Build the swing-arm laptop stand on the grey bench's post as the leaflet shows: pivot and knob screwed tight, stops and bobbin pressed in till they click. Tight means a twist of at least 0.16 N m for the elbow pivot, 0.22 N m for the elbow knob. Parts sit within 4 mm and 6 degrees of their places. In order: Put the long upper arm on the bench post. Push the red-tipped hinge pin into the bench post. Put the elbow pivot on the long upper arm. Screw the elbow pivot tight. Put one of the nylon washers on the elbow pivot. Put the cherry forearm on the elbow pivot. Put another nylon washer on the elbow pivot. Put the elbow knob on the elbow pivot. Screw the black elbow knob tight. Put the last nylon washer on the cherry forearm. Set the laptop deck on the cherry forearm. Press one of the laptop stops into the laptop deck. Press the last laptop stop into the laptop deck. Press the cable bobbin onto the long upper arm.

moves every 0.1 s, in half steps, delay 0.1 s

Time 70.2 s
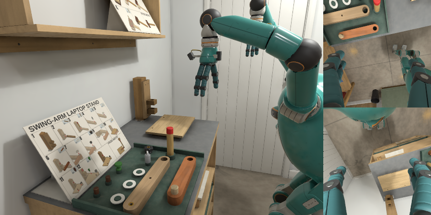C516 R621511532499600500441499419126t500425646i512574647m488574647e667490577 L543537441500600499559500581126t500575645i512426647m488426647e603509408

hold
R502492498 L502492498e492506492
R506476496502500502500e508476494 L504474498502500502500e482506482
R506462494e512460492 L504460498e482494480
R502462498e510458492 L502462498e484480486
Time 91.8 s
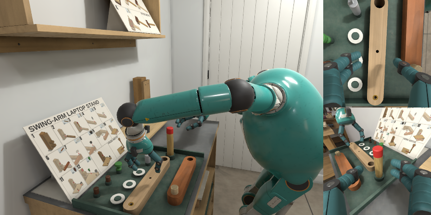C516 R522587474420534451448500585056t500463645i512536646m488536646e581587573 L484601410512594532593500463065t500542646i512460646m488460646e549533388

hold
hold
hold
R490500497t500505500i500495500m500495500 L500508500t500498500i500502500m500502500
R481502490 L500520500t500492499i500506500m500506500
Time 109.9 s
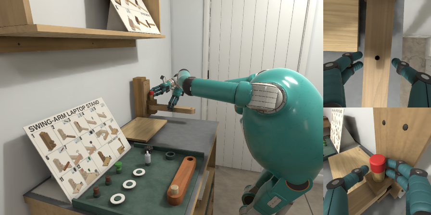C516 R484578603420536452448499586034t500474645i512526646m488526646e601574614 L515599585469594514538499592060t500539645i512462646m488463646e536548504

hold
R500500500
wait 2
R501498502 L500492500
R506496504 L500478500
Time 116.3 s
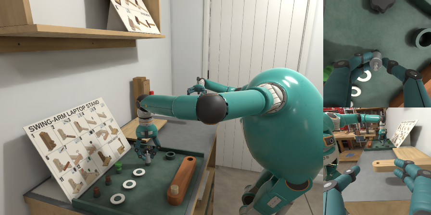C516 R558580603465517408407500536070t500456645i512542647m488543647e644590627 L482611450500600500600500508016t500517645i512484646m488484646e535545399

L501470502
L502456506
L506450515
L519450536500494500500
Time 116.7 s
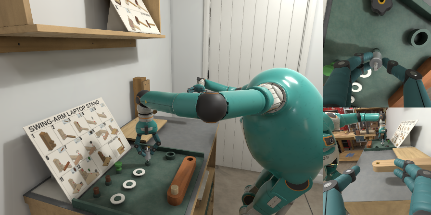C516 R558580603465517408407500536070t500456645i512542647m488543647e644590627 L482604451500600500600500508016t500517645i512484646m488484646e535542399

L532458558500486500500
L542466578500482500500
L548470591500482500500e471502540
L550472596500480500500e466502550
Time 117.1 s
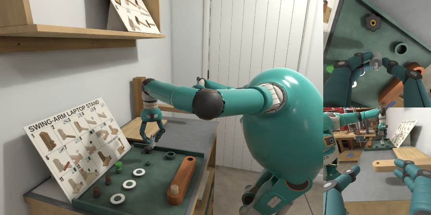C516 R558580603465517408407500536070t500456645i512542647m488543647e644590627 L488596462500600500599500516016t500517645i512484646m488484646e532542403

L549472594500480500500e466506555
L551470594500480500500e466504561
L552474596502480499500e468500569
L552474596502480499500
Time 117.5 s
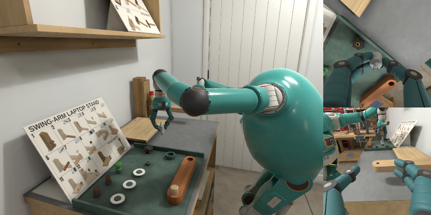C516 R558580603465517408407500536070t500456645i512542647m488543647e644590627 L499590483500600500595501531016t500517645i512484646m488484646e525543415

L551474594500480500500
L552478596500480500500
L551478598503480501500
L552482597502480499500e488488593
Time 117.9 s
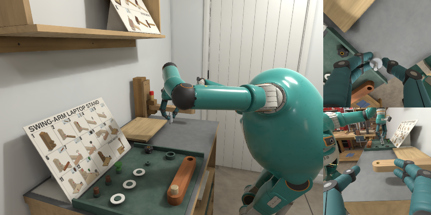C516 R558581603465517408407500536070t500456645i512542647m488543647e644590627 L510585504500600500589500545016t500517645i512484646m488484646e519543433

L552486597502480499500e497470594
L552490597501480502500e503468594
L552490597501480502500
L552496597502482499500
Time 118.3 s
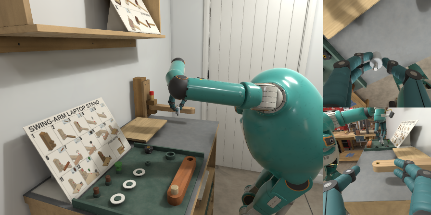C516 R558580603465517408407500536070t500456645i512542647m488543647e644590627 L523581529499600500581501559016t500517645i512484646m488484646e518537460

L552496597502482499500
L554500595501480502500
L554502597501480502500
L552502597503480501500
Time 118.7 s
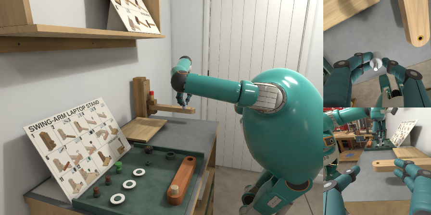C516 R558580603465517408407500536070t500456645i512542647m488543647e644590627 L534581550499600500571501571016t500517645i512484646m488484646e524536482

L551502594502480499500e549490590
L546504581502484499500e549490577
L536508563501488502500
R500500500 L519518537501492502500
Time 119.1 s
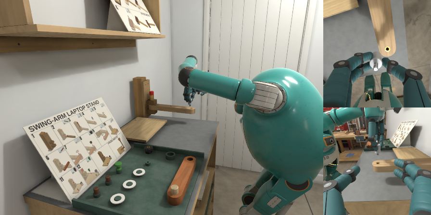C516 R558580603465517408407500536070t500456645i512542647m488543647e644590627 L544582570499600500561500579016t500517645i512484646m488484646e534535499

L508520514
L501514502
hold
hold
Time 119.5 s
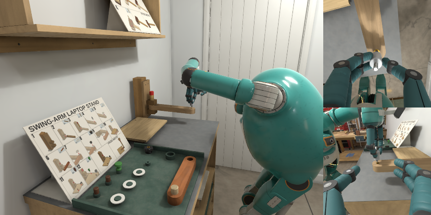C516 R558580603465517408407500536070t500456645i512542647m488543647e644590627 L546585573499600500559501581016t500517645i512484646m488484646e535536501

hold
L501500502
L499504503501500502500
L499506503502500504500
L498506501
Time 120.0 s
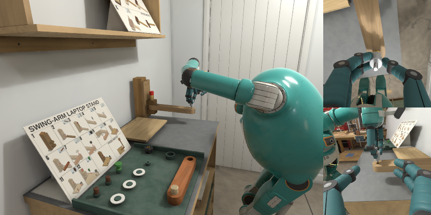C516 R558580603465517408407500536070t500456645i512542647m488543647e644590627 L546586573498600500559501581016t500517645i512484646m488484646e535537501

L498506501
L500506500
L500506500
L500506500
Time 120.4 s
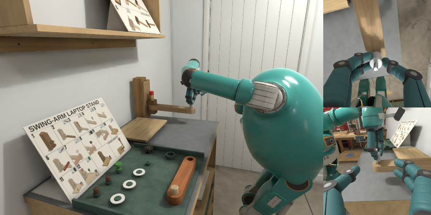C516 R558580603465517408407500536070t500456645i512542647m488543647e644590627 L546587574497600501559501581016t500517645i512484646m488484646e535537501

L500506500
L500506500
L500504500
L500504500
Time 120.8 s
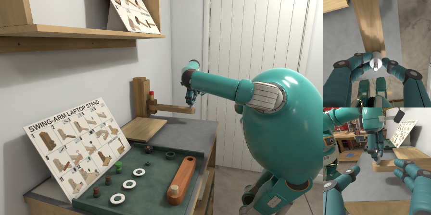C516 R558580603465517408407500536070t500456645i512542647m488543647e644590627 L546588574497600501559501581016t500517645i512484646m488484646e535538501

L500504500
hold
L500502500
Li500510496m500508498
L500500500
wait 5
L500500500498548501500
L501500497498596501500
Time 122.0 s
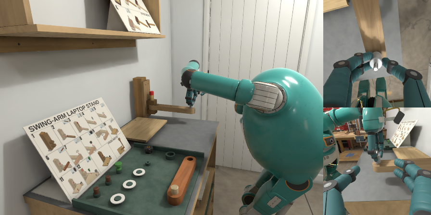C516 R558580603465517408407500536070t500456645i512542647m488543647e644590627 L546589574497600501559501581016t500517645i512484646m488484646e535538501

L501500497498614501500
L501500497498616501500
L499500498496616502500e498500496
L499500498496614500500
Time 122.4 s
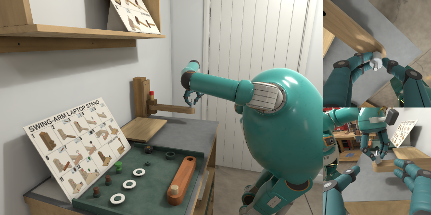C516 R558580603465517408407500536070t500456645i512542647m488543647e644590627 L546589573497600502599502515016t500517645i512484646m488484646e534540500

L499500498496614500500
L499502498497616499500
L499500498498616501500e497500499
L497500499498616501500
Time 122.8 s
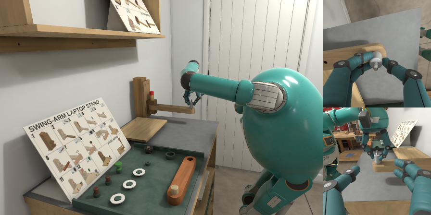C516 R558580603465517408407500536070t500456645i512542647m488543647e644590627 L546589573499600502568502427016t500517645i512484646m488484646e533541500

L498500501496616502500
L498500501496616502500
L498500501496614500500
L498500501496614500500e502498504
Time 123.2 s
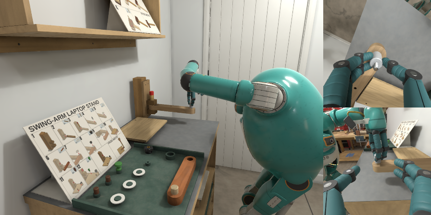C516 R558580603465517408407500536070t500456645i512542647m488543647e644590627 L545589573499600502498502400016t500517645i512484646m488484646e533542500

L498500501496614502500
L498500501496614502500
L499500503496616500500
L499500503497616499500e503498503
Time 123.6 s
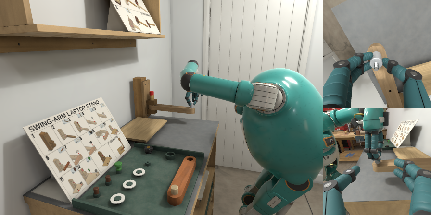C516 R558580603465517408407500536070t500456645i512542647m488543647e644590627 L545589573499600500417499445016t500517645i512484646m488484646e534542501

L501500502498616501500
L501500502496614502500
L501500502496616502500
L501500502496616502500
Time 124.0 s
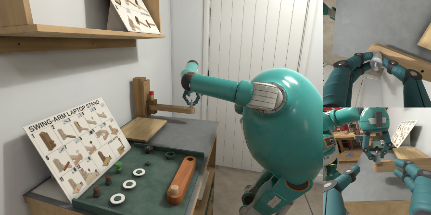C516 R558580603465517408407500536070t500456645i512542647m488543647e644590627 L545589573499600499402499518016t500517645i512484646m488484646e535542502

L501500502496616502500e503496501
L503500501496614500500
L503500501497614499500
L503500501497608499500
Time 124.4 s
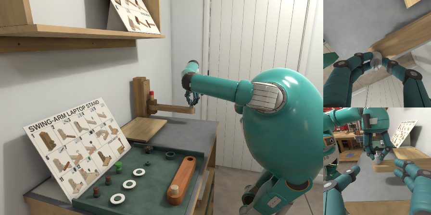C516 R558580603465517408407499536070t500456645i512542647m488543647e644590627 L545589573497600499450499587016t500517645i512484646m488484646e535542502

L503500501498568501500
hold
L500500500
hold
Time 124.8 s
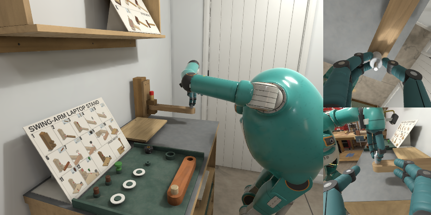C516 R558580603465517408407500536070t500456645i512542647m488543647e644590627 L545589574497600500500500600016t500517645i512484646m488484646e535543502

L500500500500500500500t500491497i500508497m500506498
L500500500500504500500t500497499i500503499m500502499
Lt500501500i500499500m500499500
L500500500500500500500t500502500i500498500m500498500
L500502500500490500500t500503500i500497500m500497500
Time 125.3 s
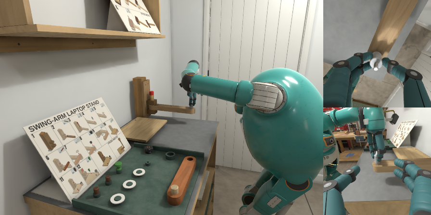C516 R558580603465517408407500536070t500456645i512542647m488543647e644590627 L545589574497600500501500600018t500518645i512483646m488483646e535543502

L500502500502448499500t500504500i500496500m500496500e500494500
L498500501502406499500t500504500i500495500m500495500
L497498499502388499500t500503500
L499500498502384499500t500502500
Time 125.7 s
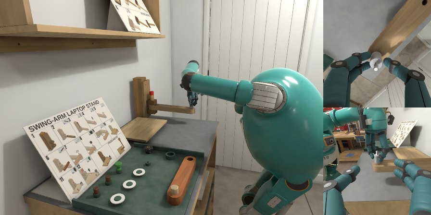C516 R558580603465517408407500536070t500456645i512542647m488543647e644590627 L545589574498600499454500589027t500523645i512478646m488478646e535542502

L497500499504384500500e497496497
L497500499504382500500
L498500496502384499500
L501500497502382499500e498496496
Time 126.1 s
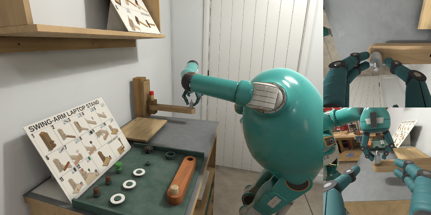C516 R558580603465517408407500536070t500456645i512542647m488543647e644590627 L545589573499600500402499521030t500524645i512477647m488477646e534542501

L501500497502382499500
L499498498504382500500
L501500497504384500500
L502500499502384499500e498496496
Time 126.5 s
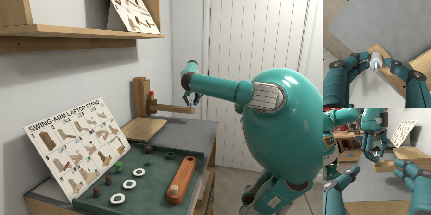C516 R558580603465517408407500536070t500456645i512542647m488543647e644590627 L545589573499600501422500438030t500524645i512477646m488477646e534542500

L502500499502384499500
L502500499502382499500
L502502499502382499500e499496498
L503500501503382501500
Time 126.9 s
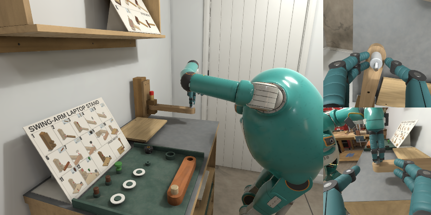C516 R558580603465517408407500536070t500456645i512542647m488543647e644590627 L546589573500600501498501400030t500524645i512477647m488477646e534541500

L503498501503382501500
L503500501504382498500
L501500502504384498500e500494500
L501500502502384499500
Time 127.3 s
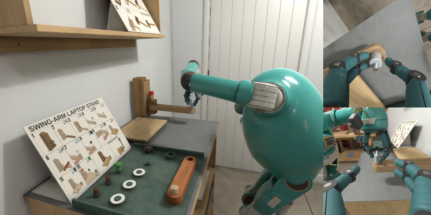C516 R558580603465517408407500536070t500456645i512542647m488543647e644590627 L546589573499600501569502427030t500524645i512477646m488477646e534541500

L502500504503384501500
L502502504502382499500t500497500i500504500m500504500e503494503
L499500503502382499500t500489500i500512500m500511500
L496498502502384499500t500489500m500511500
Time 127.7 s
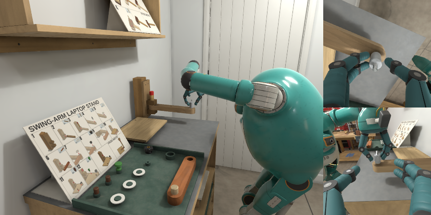C516 R558580603465517408407500536070t500456645i512542647m488543647e644590627 L546589573499600501600501507029t500524645i512477646m488478646e534540501

L498500501502384499500t500499500i500501500m500501500
L498500501502392499500t500497498i500501498m500503498e502494499
L501500502502430499500t500492496i500505497m500507497
L500500500503472501500t500491496m500507497
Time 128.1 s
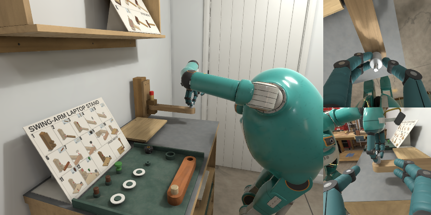C516 R558580603465517408407499536070t500456645i512542647m488543647e644590627 L546589574499600501554500584018t500518645i512483646m488483647e535539501

L500500500500498500500i500506498
L500498500498516501500t500490496i500508497m500508497
L502500499498554501500i500508498
L502500499498594501500m500509497
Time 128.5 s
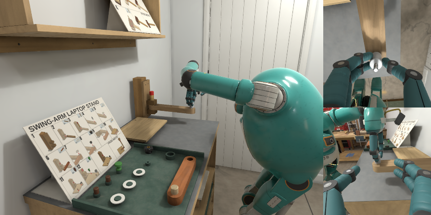C516 R558580603465517408407500536070t500456645i512542647m488543647e644590627 L546589574499600500554500584016t500517645i512484646m488483646e535539501

L501498497498614501500t500490496
L501498497497616499500t500489496i500508497e497500497
L501500497497616499500
L501498497498616501500
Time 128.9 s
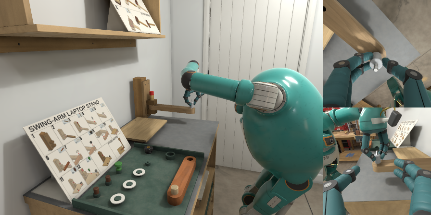C516 R558580603465517408407500536070t500456645i512542647m488543647e644590627 L546589573499600501598501522016t500517645i512484646m488484646e534540501

L501498497498618501500
L501500497496616502500e500500500
L499500498496618502500
L499498498497618499500
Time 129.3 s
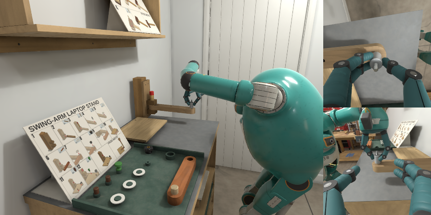C516 R558580603465517408407500536070t500456645i512542647m488543647e644590627 L546589573498600501572502431016t500517645i512484646m488484646e534541500

L499500498497616499500
L499500498496616502500e500498500
L497500499496616502500
L498498501496618500500
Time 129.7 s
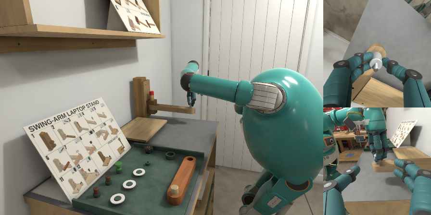C516 R558580603465517408407500536070t500456645i512542647m488543647e644590627 L546589573498600501503501400016t500517645i512484646m488484646e534541500

L498498501497616499500
L498500501498616501500e499498498
L498500501498616501500
L498498501496618502500
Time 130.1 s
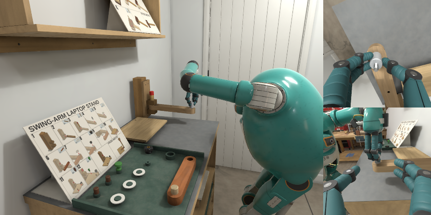C516 R558580603465517408407500536070t500456645i512542647m488543647e644590627 L545589573499600501418500442016t500517645i512484646m488484646e534542500

L499500503496618502500
L499500503498616501500e503498501
L499498503498616501500
L499500503498616501500
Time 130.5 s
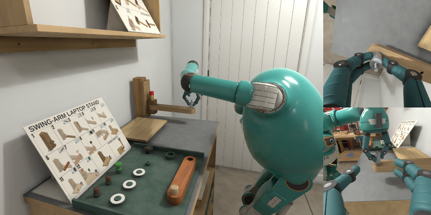C516 R558580603465517408407499536070t500456645i512542647m488543647e644589627 L545589573499600501404499527016t500517645i512484646m488484646e534542501

L502502504498616501500
L502498504498616501500
L501498502496618502500e502494504
L503498501496610502500
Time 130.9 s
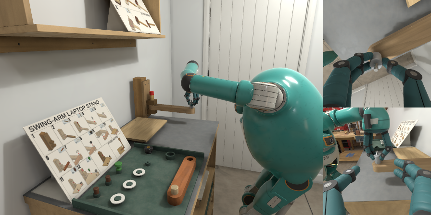C516 R558580603465517408407500536070t500456645i512542647m488543647e644590627 L545589574499600501459499591016t500517645i512484646m488484646e534543501

L501498502498566501500
L500498500500524500500
L500500500
hold
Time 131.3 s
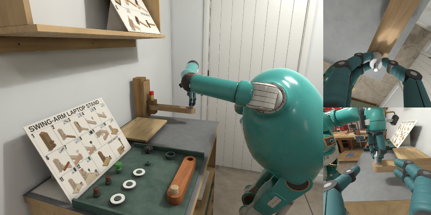C516 R558580603465517408407500536070t500456645i512542647m488543647e644590627 L545589574499600500499500600016t500517645i512484646m488484646e535543502

Lt500491497i500506498m500507498
L500498500500502500500t500497499i500502499m500502499
L500498500500504500500t500501500i500499500m500499500
Lt500502500i500498500m500498500
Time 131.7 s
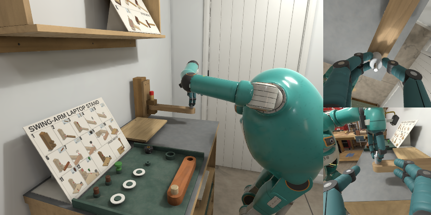C516 R558580603465517408407500536070t500456645i512542647m488543647e644590627 L545589574499600501501499600018t500518645i512483646m488483646e535543502

L500500500500490500500t500503500i500497500m500497500
L499500498502448499500t500504500i500496500m500496500
L499500498502406499500t500504500i500495500m500496500e498498496
L499500498502386499500t500504500
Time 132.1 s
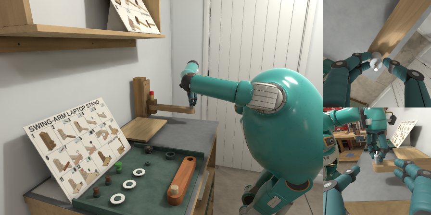C516 R558580603465517408407500536070t500456645i512542647m488543647e644590627 L545589574499600501464499593026t500522645i512479646m488479646e534543501

L499500498502384499500m500498500
L499502498502382499500e498498496
L499500498502382499500
L499498498503382501500
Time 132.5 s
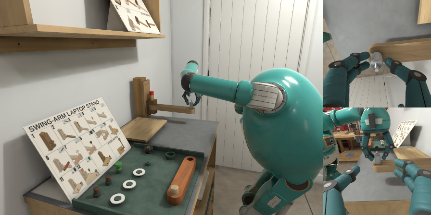C516 R558580603465517408407500536070t500456645i512542647m488543647e644590627 L545589573499600501405499531031t500524645i512477646m488477646e534542501

L499502498503384501500e498498496
L501500497504384498500
L501500497504384498500
L501502497502382499500e499496498
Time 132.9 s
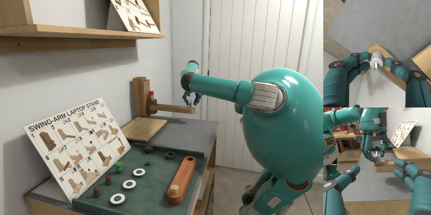C516 R558580603465517408407500536070t500456645i512542647m488543647e644590627 L545589573499600501416500446031t500524645i512477646m488477646e534542500

L502500499502382499500
L502498499502384499500
L503500501502382499500
L503500501502382499500e500494500
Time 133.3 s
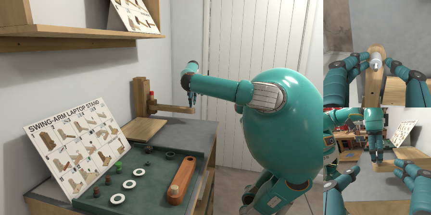C516 R558580603465517408407500536070t500456645i512542647m488543647e644590627 L546589573499600501477501403031t500524645i512477646m488477646e534542500

L503500501504384498500
L503500501504384498500
L501498502502382499500
L501500502502384499500e503492503
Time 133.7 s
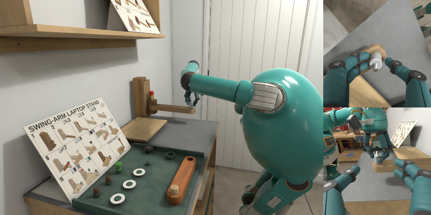C516 R558580603465517408407500536070t500456645i512542647m488543647e644590627 L546589573499600501569501428031t500524645i512477646m488477646e534541501

L501500502503384501500
L501498502503382501500
L501502502502384499500t500497500i500503500m500504500e503496501
L499500503504382498500t500489500i500511500m500512500
